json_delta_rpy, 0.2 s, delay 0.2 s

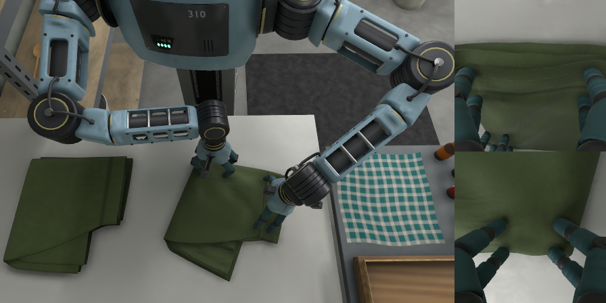R 310 80 30, 10 -1 -100, -14 -99 0, 50, tips 18 -34 131, 19 33 131, -19 29 130, -19 -33 131. L 398 234 24, -4 -24 -97, 99 -15 0, 112, tips 18 66 131, 19 -66 130, -19 -66 131, -19 66 131. Base. Camera 598 148 790, -41 -5 -91, -10 99 0

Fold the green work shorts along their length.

{"right": {"position": {"x": 5.6, "y": -3.0, "z": 11.7}, "grip": 0.16, "thumb": {"thumb_x": -0.2, "thumb_y": 16.5, "thumb_z": -3.0}, "index": {"index_x": 0.0, "index_y": -24.5, "index_z": -5.9}, "middle": {"middle_x": 0.0, "middle_y": -29.2, "middle_z": -8.0}, "ring": {"ring_x": 0.0, "ring_y": 25.4, "ring_z": -5.9}}, "left": {"index": {"index_x": 0.0, "index_y": 0.8, "index_z": 0.9}}}
